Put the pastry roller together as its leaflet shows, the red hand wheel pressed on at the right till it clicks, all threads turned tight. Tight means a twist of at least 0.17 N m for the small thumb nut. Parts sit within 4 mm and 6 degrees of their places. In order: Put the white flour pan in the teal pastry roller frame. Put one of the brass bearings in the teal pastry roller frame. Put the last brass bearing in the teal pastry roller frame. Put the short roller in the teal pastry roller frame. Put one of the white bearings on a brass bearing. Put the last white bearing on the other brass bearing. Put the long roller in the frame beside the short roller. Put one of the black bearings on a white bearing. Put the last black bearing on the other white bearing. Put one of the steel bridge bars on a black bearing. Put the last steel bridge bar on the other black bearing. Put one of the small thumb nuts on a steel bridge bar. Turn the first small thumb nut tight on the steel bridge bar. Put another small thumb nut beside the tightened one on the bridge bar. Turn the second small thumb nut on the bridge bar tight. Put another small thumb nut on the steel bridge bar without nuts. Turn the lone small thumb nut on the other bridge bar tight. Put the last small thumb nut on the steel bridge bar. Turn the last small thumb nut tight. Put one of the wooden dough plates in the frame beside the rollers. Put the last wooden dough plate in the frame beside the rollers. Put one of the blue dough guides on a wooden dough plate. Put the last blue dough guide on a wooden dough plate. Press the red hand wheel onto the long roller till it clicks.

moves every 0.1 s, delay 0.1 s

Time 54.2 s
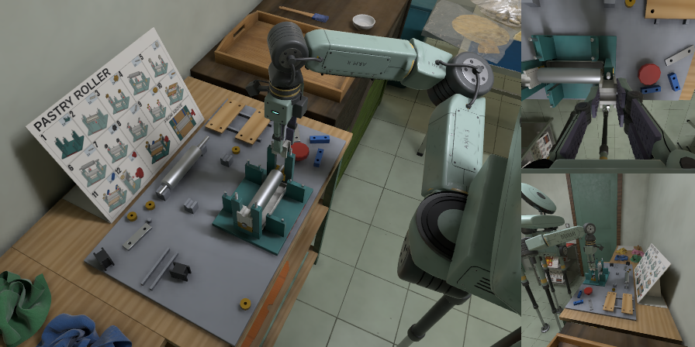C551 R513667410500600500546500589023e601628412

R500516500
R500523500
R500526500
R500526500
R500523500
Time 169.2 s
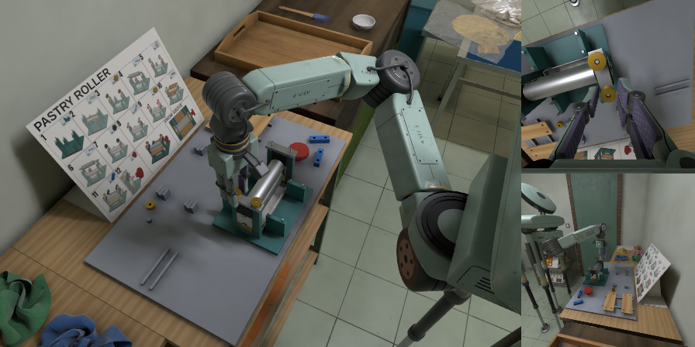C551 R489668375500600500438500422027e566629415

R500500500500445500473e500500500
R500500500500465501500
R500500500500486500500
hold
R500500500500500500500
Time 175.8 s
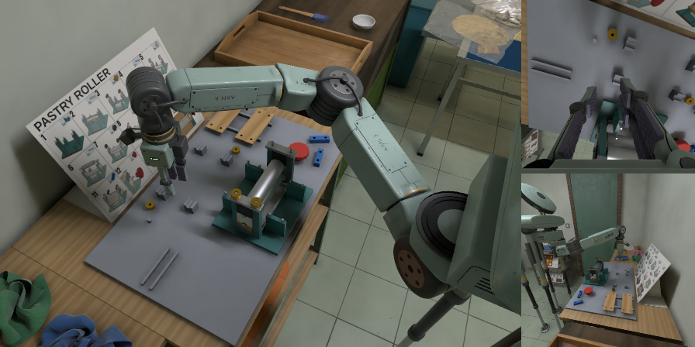C551 R452675386501600499512501599034e537634407

R474519507500463501500
R474521508500463501500
R474524508500464501500
R476527507501466501500
R481528505501473501500
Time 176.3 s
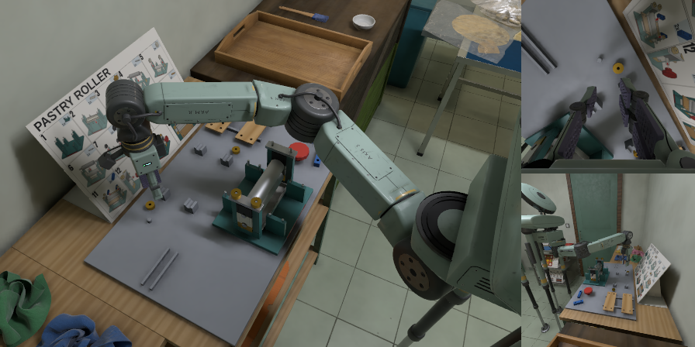C551 R438685390500600499448501586034e526641403

R488525503501483501500
R495515502500492500500
hold
hold
R500500500
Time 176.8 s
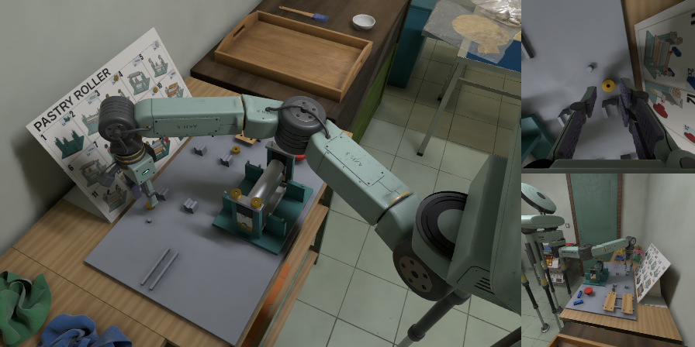C551 R433695392501600500426501568034e521646400

R500502500
R500510500500500501500
R500519500
R500521500
R500516499
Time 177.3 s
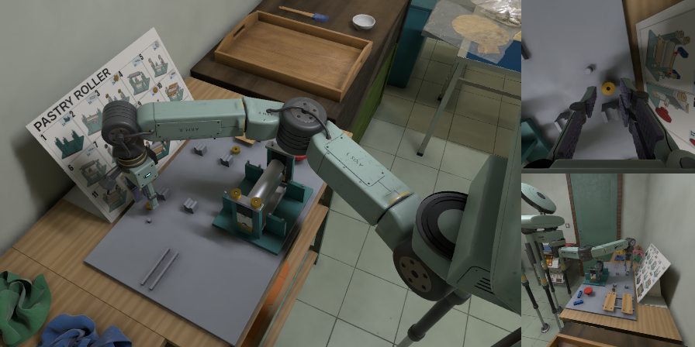C551 R433699392500600500426500568034e522648401

R500508500
hold
hold
hold
R500500500500500500482
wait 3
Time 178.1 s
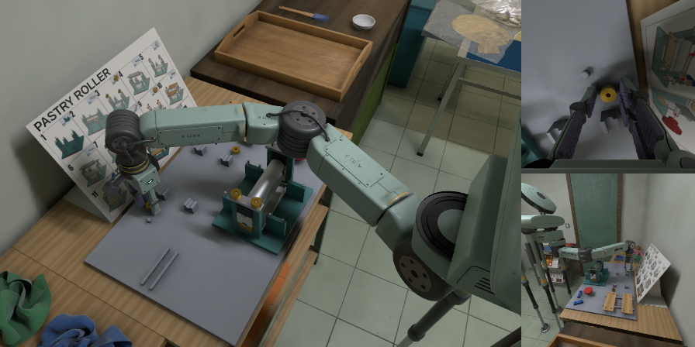C551 R433704391500600500426500568034e522650401

hold
hold
hold
hold
hold
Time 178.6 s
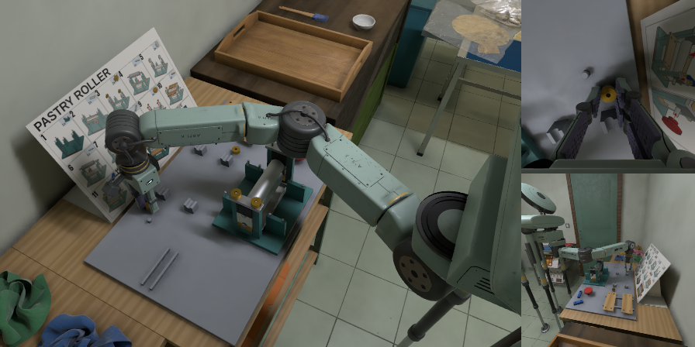C551 R433704391500600500426500568021e522650401

R500500500500500500494
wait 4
R500488500
R503476501500498500500
R512462503500491500500
R522455506500484500500
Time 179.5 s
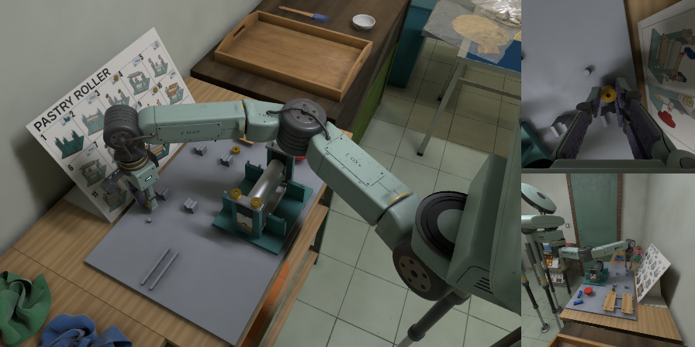C551 R433699392500600500426500567021e522648401

R533452510500476500500
R541456512500470500500e537473517
R546463513500466499500e541475517
R549467514500464499500e542481516
R549472514500464499500e544484514
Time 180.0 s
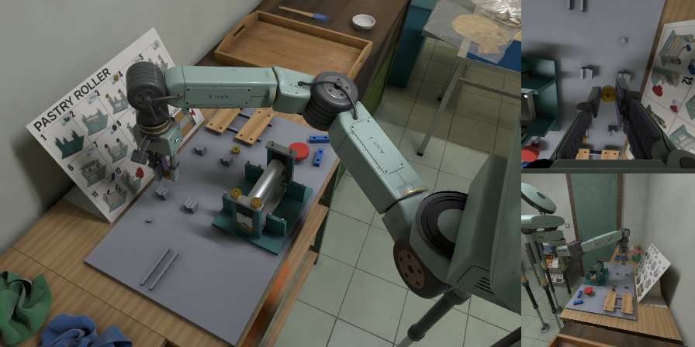C551 R450676397498600501404498528021e539635409

R550475514500463499500e547482511
R549479513500464498500e544488509
R548481514500464498500e542495508
R549483515500463499500e547491505
R550486514500463499500e547493503
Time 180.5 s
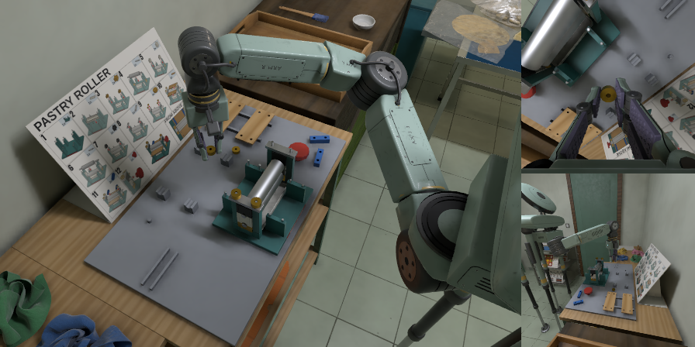C551 R476664403499600501406499465021e562629415

R549489514500464499500e547493500
R549493514499464499500e547497499
R544499512499468499500e541506500
R539506511500471499500e537508499
R526512508500480499500e528501496
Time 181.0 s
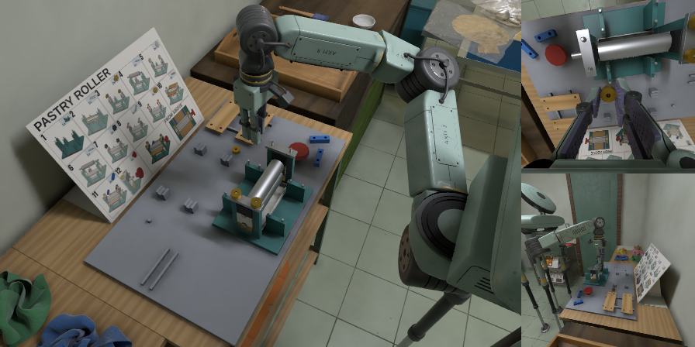C551 R501659410499600500446499416021e587627415

R514514504500489499500e517499497
R505509501
hold
hold
hold
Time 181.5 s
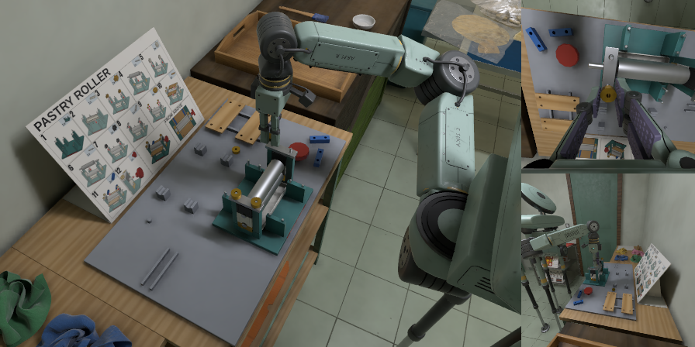C551 R508664412500600500463500407021e595628414

R500501500
R500502501
R500504501
R500505500
R500505500
R500505500
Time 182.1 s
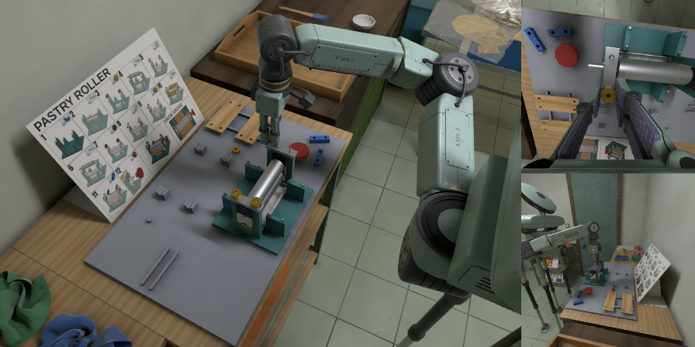C551 R508665413500600500463500407021e595629414

R500505500
R500506500
R500504500
hold
hold
R500501500500523500500
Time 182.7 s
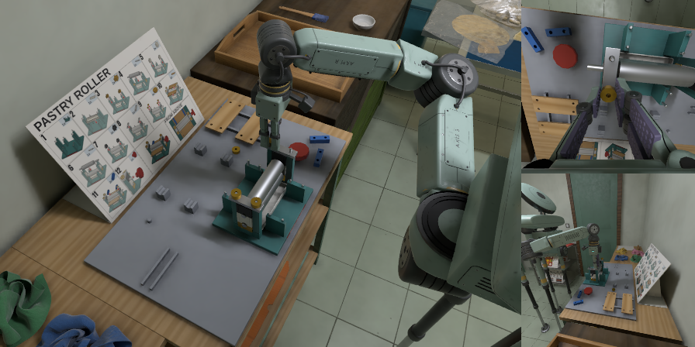C551 R508668412500600500463500407021e596630415

R500501500500547500500
R500501500500559500500e506477490
R500501500500558500500
R500501500500559500500e503488494
R500501500500558500500e501494497
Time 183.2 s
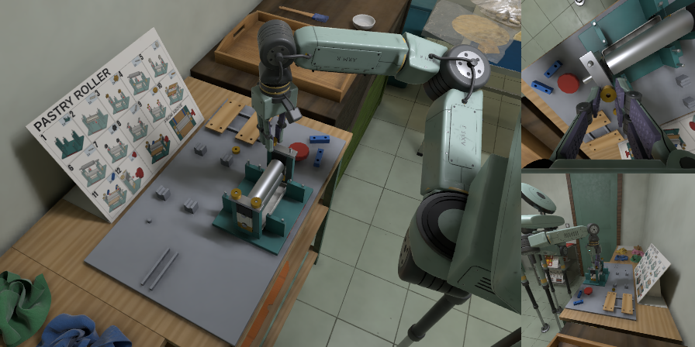C551 R508668412500600500410500457021e597622411

R500501500500558500500e500501500
R500501500500559500500
R500501501499558500500e500500500
R500501501500558500500e501502501
R500501500500560500500e500504502
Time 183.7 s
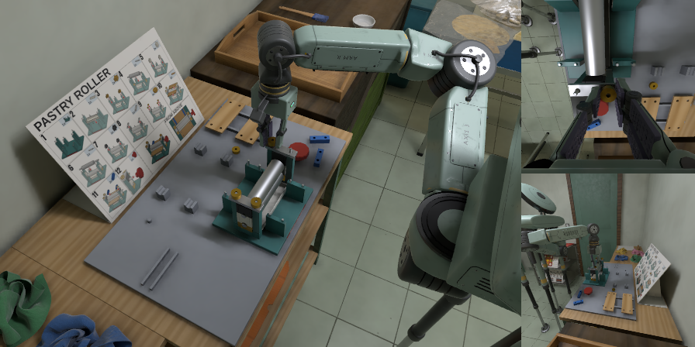C551 R508668412500600500418500557021e598620410

R500501500500558500500e500504502
R500501500500558500500e500500500
R500501501500559500500e500502501
R500501501500558500500e501498499
R500501501500558500500e501500500
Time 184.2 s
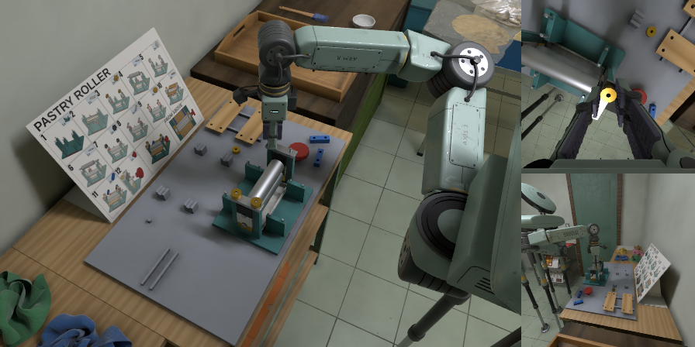C551 R508668412500600500511500599021e598621411

R500501500500559500500e501499499
R500501500499558500500e500502501
R500501500499559500500e500502501
R500501500500559500500e500502501
R500501500500560500500e500504502
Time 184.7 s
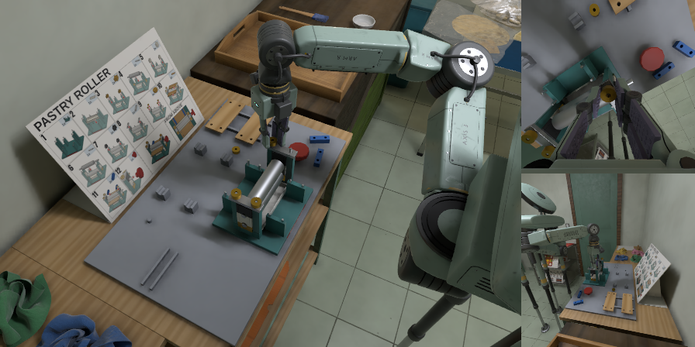C551 R508668412500600500591500540021e598621411

R500501500500558500500e501498499
R500501500500557500500e501500500
R500501500500559500500e501498499
R500501500499559500500e500503501
R500501500499555500510e501498499
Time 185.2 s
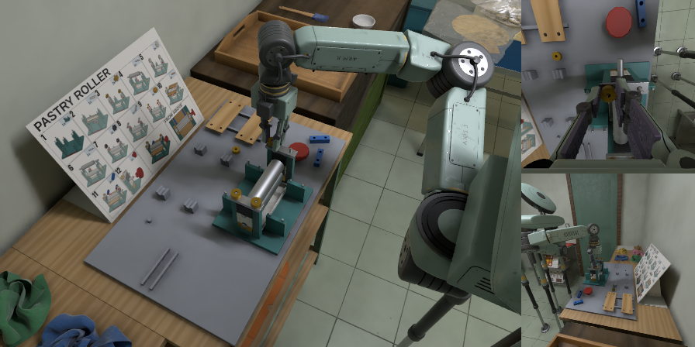C551 R508668413500600500580500440021e598620410

R500500500500537500506
R500499500500512500500
R500499500500480500500
R500500500500454500500
R500501500500441500500e496527512
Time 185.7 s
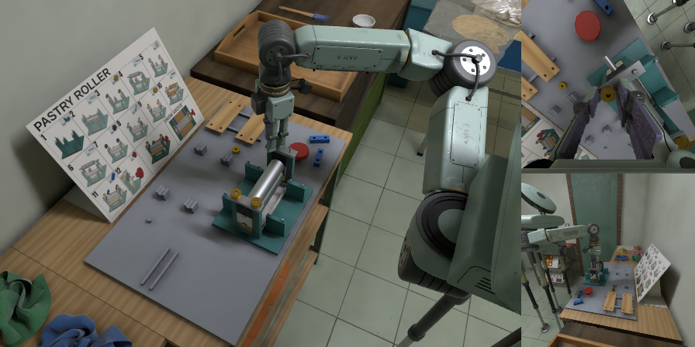C551 R508668413500600500548500413027e598620410

R500500500500438500500
R500500500500439500500e497512505
R500500500500438500500e498505502
R500500500501439500500e500500500
R500500500500438500500e499503501
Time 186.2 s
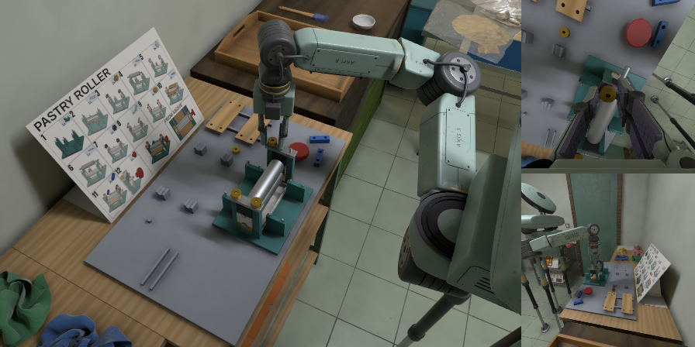C551 R508668413500600500600500501027e596629414

R500500500500440500500e500499500
R500500500500438500500e499502501
R500500500501438500500e502495498
R500501500500438500500
R500500500500439500500e502498499
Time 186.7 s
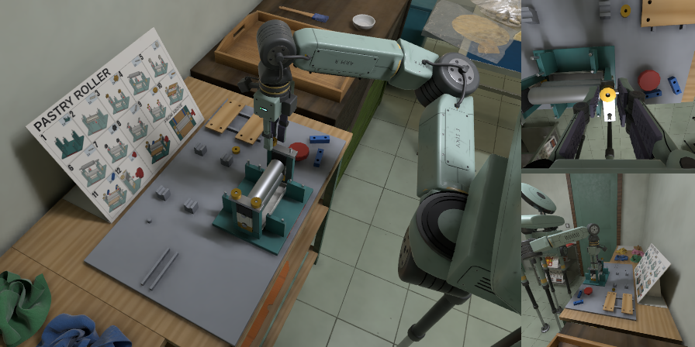C551 R508668412500600500542500591027e596629414

R500500500500439500500
R500499500501439500500e501498499
R500501500500439500500e502498499
R500500500500438500500e502495498
R500500500500439500500e500502501
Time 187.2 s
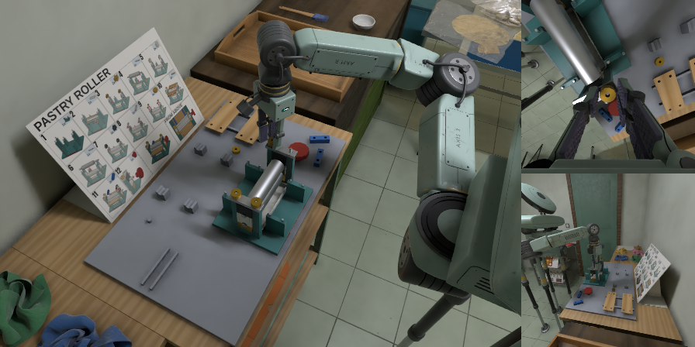C551 R508668413500600500437500578027e596629414

R500500500500438500500e500500500
R500500500500438500500e499502501
R500500500500439500500e500500500
R500500500500438500500e501497499
R500500500501437500500e501498499
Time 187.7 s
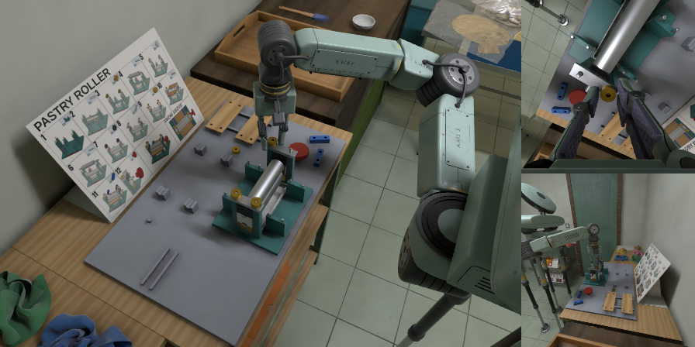C551 R508668412500600500402500480027e596630414

R500500500501443500489
R500500500500464500500
R500500500500485500500
R500500500
hold
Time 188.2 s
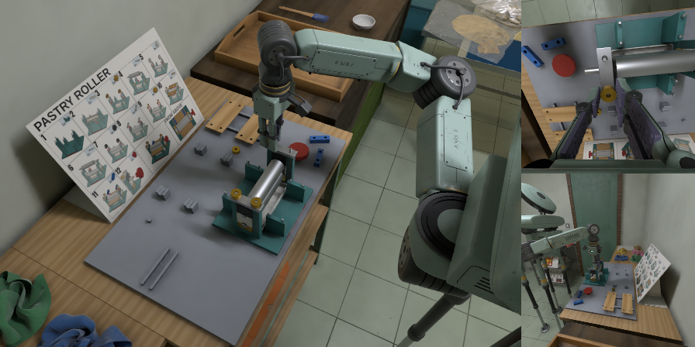C551 R508668413500600500445500416021e595632415

R500500500500501500493
R500500500500501500504
hold
hold
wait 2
R500500500500524500500
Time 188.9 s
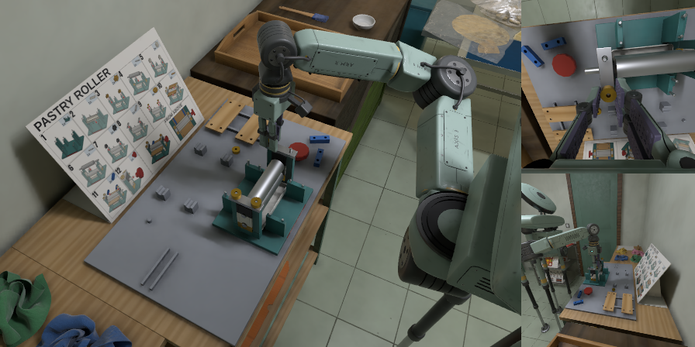C551 R508668413500600500445500417021e595632415

R500500500500549500500
R500500500499561500500e506475490
R500500500499561500500
R500500500500560500500e503482492
R500500500500562500500e501491495
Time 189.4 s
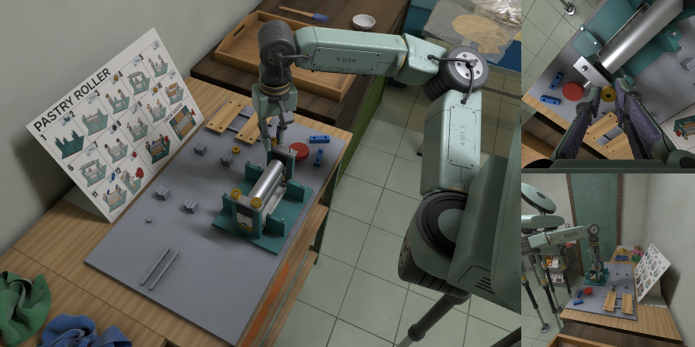C551 R508668412500600500402500479021e597623412

R500500500500562500500e500500500
R500500500500562500500e500499499
R500500501500562500500e499501501
R500500501500562500500e500500500
R500500501500561500500e500500500
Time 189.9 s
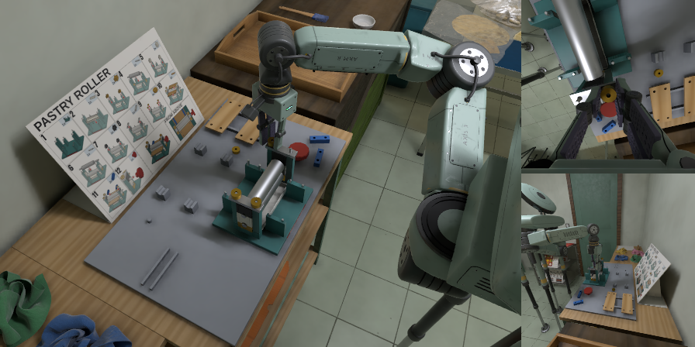C551 R508668412500600500437500578021e598621411

R500500501500561500500e500501500
R500500501500561500500e500498499
R500500501500561500500e500502501
R500500501500561500500e500499500
R500500501499560500500e500501501
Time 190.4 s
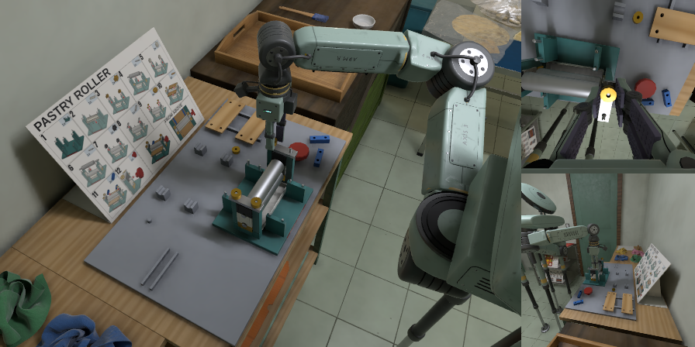C551 R508668412500600500542500591021e598621411

R500500501500561500500e501501500
R500500501500562500500e501500500
R500500500500561500500e501502501
R500500500500561500500e501498499
R500500500500561500500e500501500
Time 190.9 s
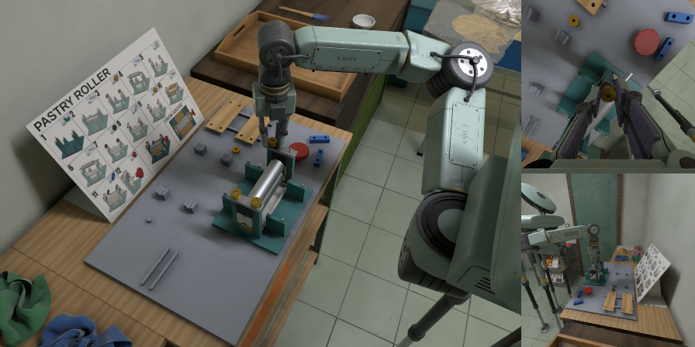C551 R508668412500600500600500504021e598621411

R501500500500561500500e501496498
R500500500500561500500e501498499
R500500500500557500510e501496498
R500500500500537500506
R500500500500513500500e500504502
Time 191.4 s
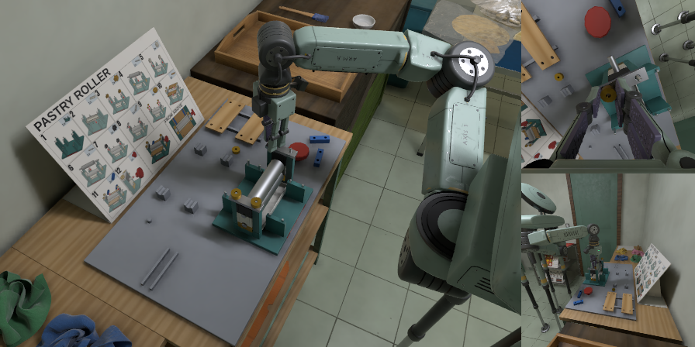C551 R508668413500600500550500414022e598620410

R500500500500480500500
R500500500500454500500
R500500500500440500500
R500500500500439500500
R500500500500439500500e497510504
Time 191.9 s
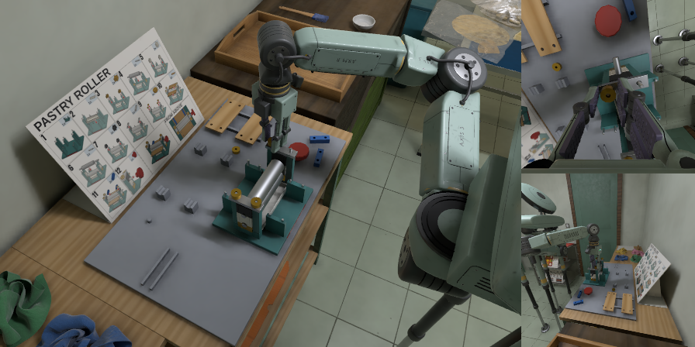C551 R508668413500600500581500441027e597627413

R500500500500439500500e500500500
R500500500501437500500e500497499
R500500500501437500500e500500500
R500501500500438500500e499502501
R500500500500438500500e499502501
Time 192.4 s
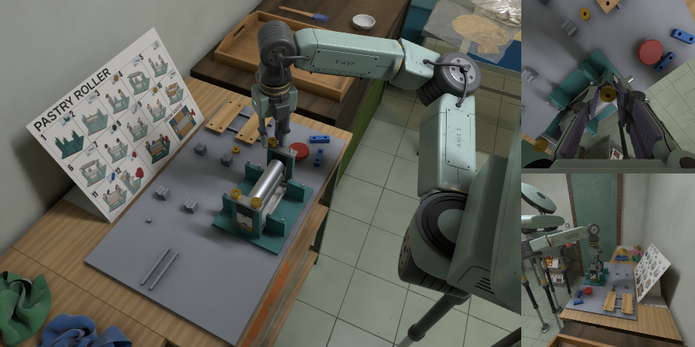C551 R508668413500600500589500546027e596629414

R500500500500438500500e501497499
R500500500500438500500e500500500
R500500500500439500500e500498499
R500500500500439500500e500503501
R500500500501439500500e501500500
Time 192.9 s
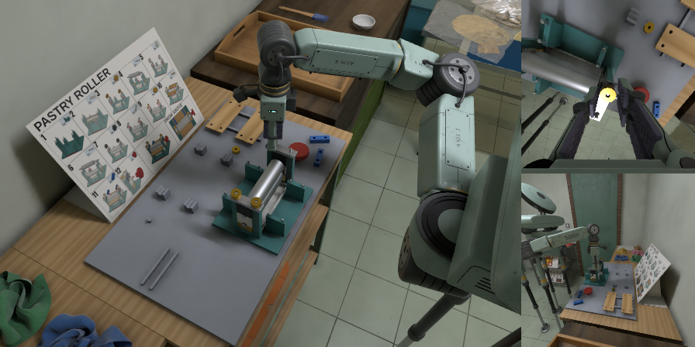C551 R508668412500600500497500600027e596629414

R500500500501439500500e500502501
R500500500500437500500e501496498
R500500500500439500500e500501500
R500500500500439500500e502498499
R500500500500439500500
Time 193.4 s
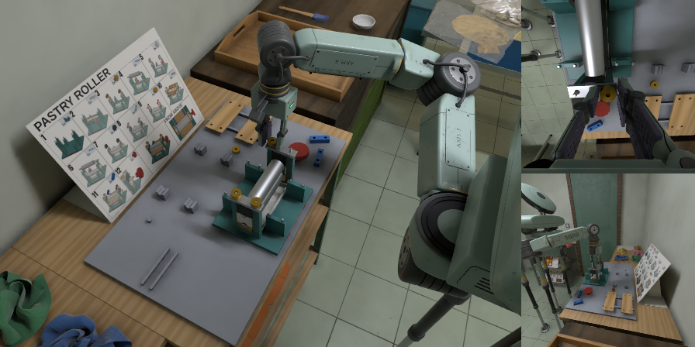C551 R508668413500600500409500542027e596629414

R500500500500438500500e500500500
R500500500500439500500e501498499
R500499500501438500500e501495498
R500500500501443500489
R500501500500464500500
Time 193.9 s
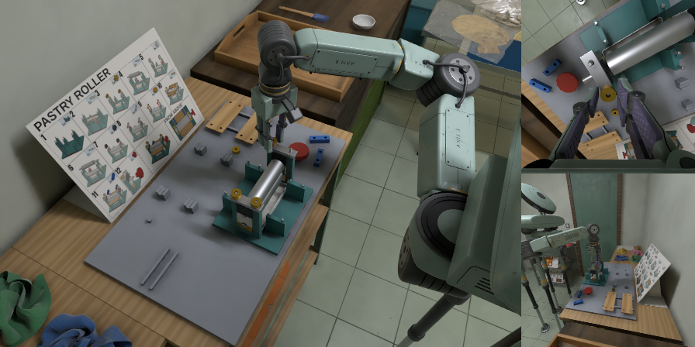C551 R508668412500600500423500436027e596629414

R500501500
R500500500500498500500
hold
R500500500500500500493
R500500500500500500504
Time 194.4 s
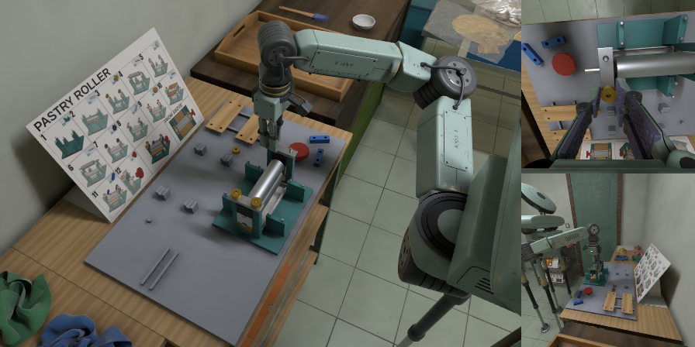C551 R508668413500600500447500415021e595632415

hold
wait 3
R500500500500525500500e503487495
R500500500500550500500
R500500500500560500500
R500500500500562500500
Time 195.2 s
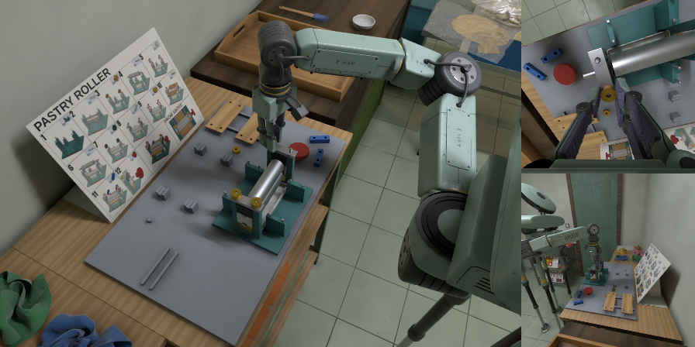C551 R508668412500600500422500437021e597627413

R500500500500561500500e502486494
R500500500500560500500e501491496
R500500500499561500500e500499500
R500500501499562500500e500500500
R500500501500561500500e499500500
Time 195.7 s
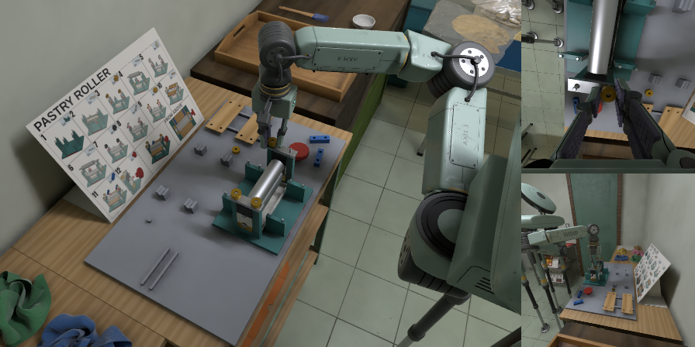C551 R508668412500600500409500542021e598621411

R500500501500561500500e498502501
R500500501500562500500e500498499
R500500501500561500500e500500500
R500500501500563500500e500498499
R500500501500561500500e500502501
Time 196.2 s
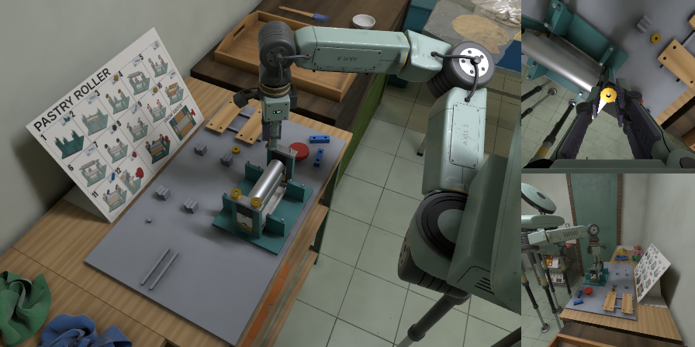C551 R508668412500600500498500600021e598621411

R500500501500561500500e500501501
R500500501500561500500e500499500
R500500501500562500500e500501500
R500500501499562500500e501499499
R501500501499562500500e500501500
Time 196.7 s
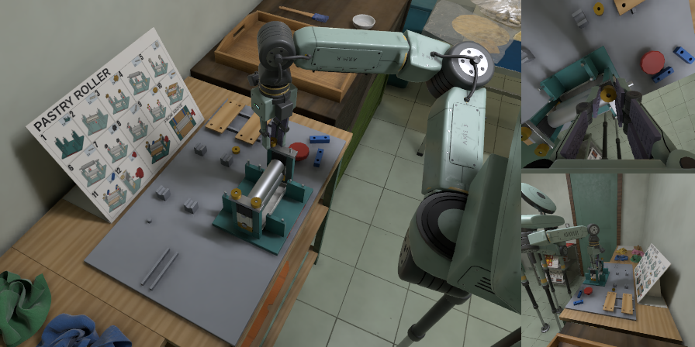C551 R508668412500600500588500547021e598621411

R501500500500562500500e501499500
R500500500500561500500e500500500
R500500500500561500500e500500500
R500500500500561500500e500498499
R500500500500557500510e501496498
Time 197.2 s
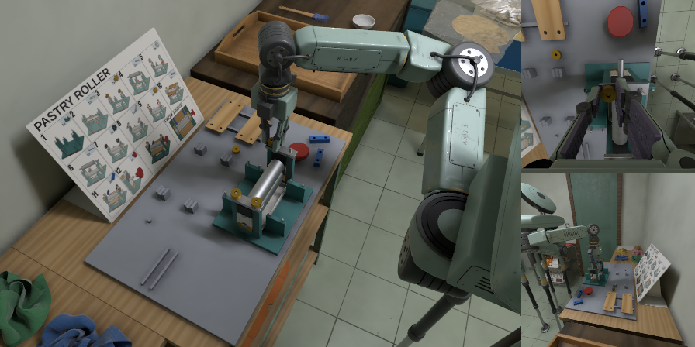C551 R508668413500600500581500441021e598621411

R500500500500539500506
R500500500500513500500
R500500500500480500500e499512506
R500500500500454500500
R500500500500440500500
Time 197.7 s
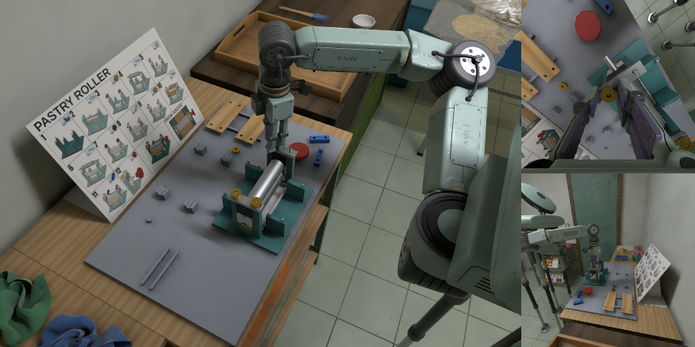C551 R508668412500600500548501412027e598621411

R500500500500438500500
R500500500500439500500e497510504
R500501500500438500500
R500500500501439500500e500500500
R500500500501437500500e500500500
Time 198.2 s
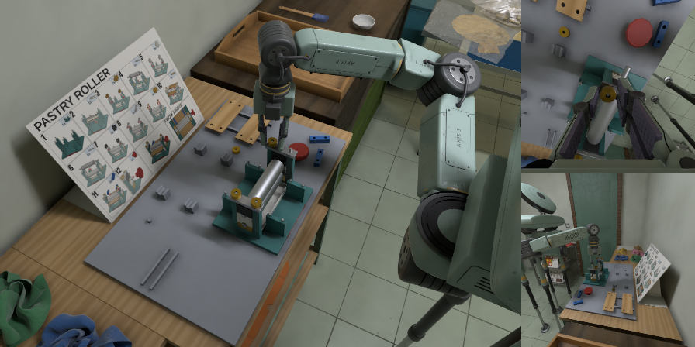C551 R508668413499600500600501502027e596630414

R500499500501438500500e500495498
R500500500500438500500e500500500
R500500500500439500500e500497499
R500500500500439500500e500502501
R500500500501439500500e500500500
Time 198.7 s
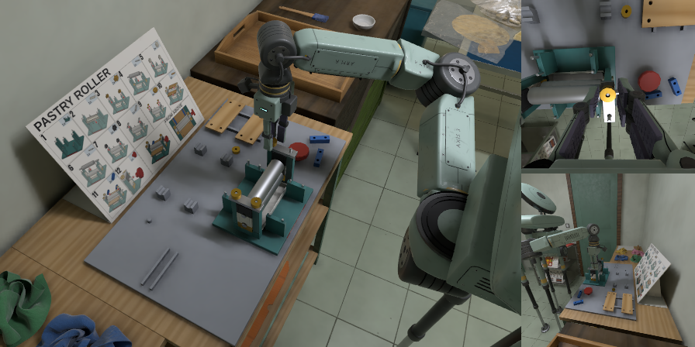C551 R508668413500600500541500591027e596629414

R500501500501439500500e500500500
R500500500500438500500e500500500
R500500500500438500500e501498499
R500500500500439500500e500500500
R501500500501438500500e500500500
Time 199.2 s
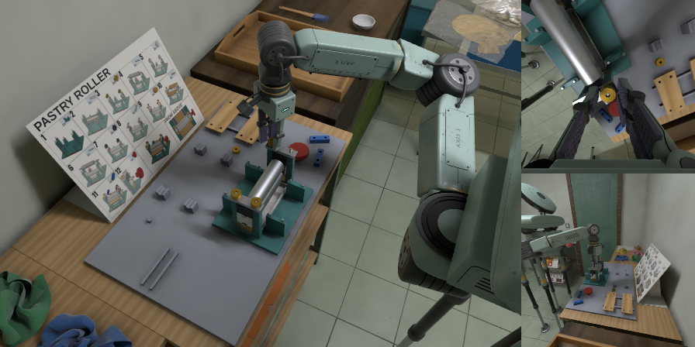C551 R508668413499600500437500578027e596629414

R500500500500438500500e499502501
R500500500500439500500e500500500
R500500500500439500500e499500500
R500500500501438500500e500500500
R500500500501439500500e499502501
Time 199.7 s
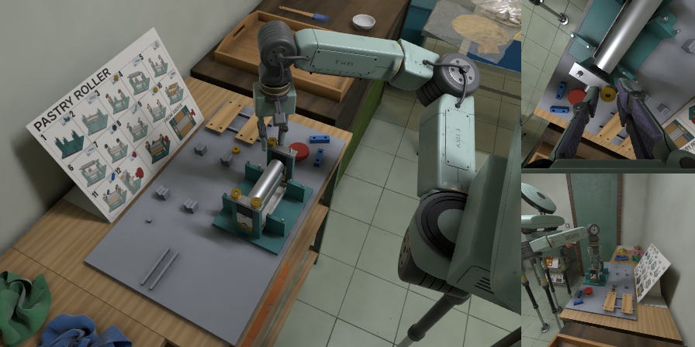C551 R508668412500600500403500477027e596630414

R500500500500441500489e499502501
R500500500500462500500
R500500500500486500500
hold
hold
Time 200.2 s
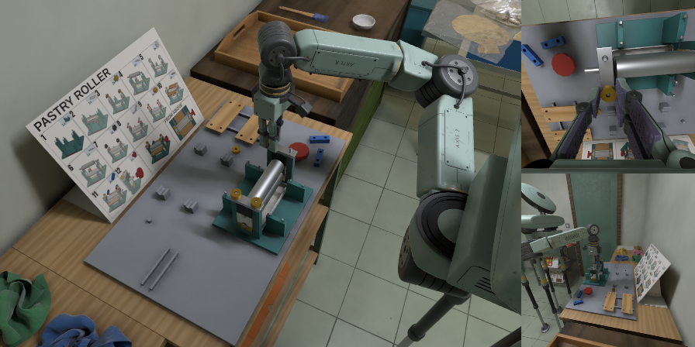C551 R508668413499600500446500416021e596631415

R500500500500500500494
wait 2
R500500500500525500500e503487495
R500500500500550500500
R500500500500561500500
R500500500500560500500
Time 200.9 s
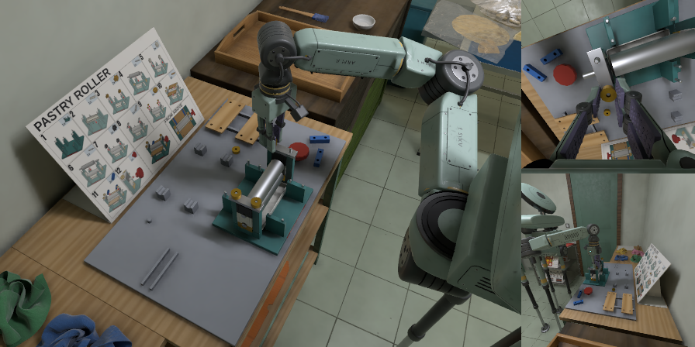C551 R508668413500600500421500439021e597626413

R500500500500560500500e501490495
R500500500500562500500e500500500
R500500500499563500500e500500500
R500500500499560500500e500502501
R500500500500562500500e500497498
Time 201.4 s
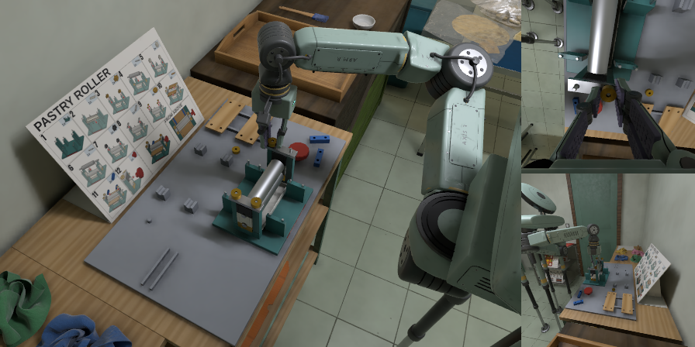C551 R508668412500600500409500542021e598621411

R500500500500562500500e500499499
R500500500500562500500e500496498
R500500501500562500500e500501501
R500500501500562500500e499505503
R500500501500561500500e500500500
